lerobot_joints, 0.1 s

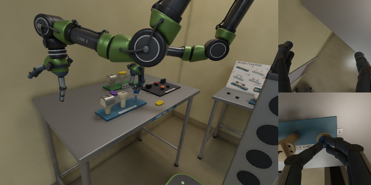R joints -31 10 83 34 -74 116, 467 76 943, 0 -1 -100, 0 -100 1, 4, tips 0 -11 145, 12 9 145, -12 10 145. L joints 28 18 85 0 -109 0, 572 488 1018, 49 27 -83, -73 -39 -56, 126, tips 0 75 145, 12 -74 147, -12 -74 147. Torso joints 807. Base. Camera -65 633 1240, 62 -68 -38, -72 -69 6
{"right_j1.pos": -30.7, "right_j2.pos": 10.2, "right_j3.pos": 83.0, "right_j4.pos": 34.4, "right_j5.pos": -73.6, "right_j6.pos": 116.5, "right_grip.pos": 3, "right_thumb_x.pos": 0.0, "right_thumb_y.pos": -11.4, "right_thumb_z.pos": 144.5, "right_index_x.pos": 11.5, "right_index_y.pos": 9.4, "right_index_z.pos": 145.2, "right_middle_x.pos": -11.5, "right_middle_y.pos": 9.6, "right_middle_z.pos": 145.2, "left_j1.pos": 28.4, "left_j2.pos": 17.5, "left_j3.pos": 85.4, "left_j4.pos": -0.1, "left_j5.pos": -108.8, "left_j6.pos": 0.1, "left_grip.pos": 100, "left_thumb_x.pos": 0.0, "left_thumb_y.pos": 75.2, "left_thumb_z.pos": 145.4, "left_index_x.pos": 11.5, "left_index_y.pos": -74.1, "left_index_z.pos": 146.5, "left_middle_x.pos": -11.5, "left_middle_y.pos": -74.1, "left_middle_z.pos": 146.5, "t1.pos": 807.0, "forward.pos": 0.0, "left.pos": 0.0, "turn_left.pos": 0.0}

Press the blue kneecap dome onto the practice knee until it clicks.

{"right_j1.pos": -30.8, "right_j2.pos": 10.1, "right_j3.pos": 84.2, "right_j4.pos": 34.3, "right_j5.pos": -74.6, "right_j6.pos": 117.3, "right_grip.pos": 0, "right_thumb_x.pos": 0.0, "right_thumb_y.pos": -8.5, "right_thumb_z.pos": 143.6, "right_index_x.pos": 11.5, "right_index_y.pos": 7.0, "right_index_z.pos": 145.0, "right_middle_x.pos": -11.5, "right_middle_y.pos": 7.3, "right_middle_z.pos": 145.0, "left_j1.pos": 28.5, "left_j2.pos": 17.3, "left_j3.pos": 86.0, "left_j4.pos": -0.1, "left_j5.pos": -109.1, "left_j6.pos": 0.0, "left_grip.pos": 100, "left_thumb_x.pos": 0.0, "left_thumb_y.pos": 75.2, "left_thumb_z.pos": 145.4, "left_index_x.pos": 11.5, "left_index_y.pos": -74.1, "left_index_z.pos": 146.5, "left_middle_x.pos": -11.5, "left_middle_y.pos": -74.1, "left_middle_z.pos": 146.5, "t1.pos": 807.0, "forward.pos": 0.0, "left.pos": 0.0, "turn_left.pos": 0.0}
